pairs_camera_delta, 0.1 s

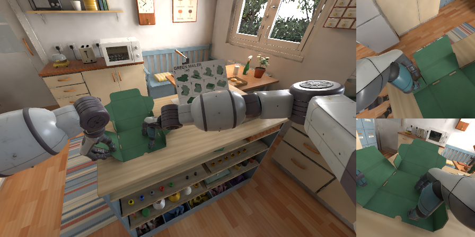R -155 104 721, -29 80 52, -41 -60 69, 73, tips 22 11 153, 30 105 155, 6 103 154. L -304 144 619, 30 51 80, 85 -52 1, 9, tips 21 -40 153, 30 -76 154, 6 -63 150. Base. Head -19 38. Camera 549, 0 -79 -61

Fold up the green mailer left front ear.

R: position x=+0 y=+18 z=+11 rotation rx=+0.1 ry=+0.2 rz=+0.6 grip=+15 thumb thumb_x=+0 thumb_y=-12 thumb_z=+0 index index_x=+0 index_y=+0 index_z=+0 middle middle_x=-1 middle_y=+5 middle_z=+2 | L: position x=+7 y=-8 z=-1 rotation rx=+0.0 ry=+0.0 rz=-0.2 grip=+4 thumb thumb_x=+0 thumb_y=+0 thumb_z=+0 index index_x=+0 index_y=+0 index_z=+0 middle middle_x=+0 middle_y=-8 middle_z=+4 | base forward=+0 left=+0 turn_left=+0.0 | head pan=+0.1 tilt=+0.0
